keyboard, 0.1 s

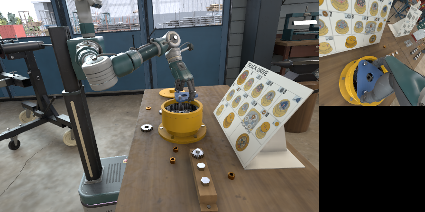R 86 287 782, -9 98 15, 51 17 -84, 87, tips 15 -2 125, 23 100 125, 6 100 126, -10 42 56, -22 41 51. Base. Camera 453, -2 40 92, 100 6 0

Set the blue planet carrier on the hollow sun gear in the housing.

> a4 f12 s7 x15
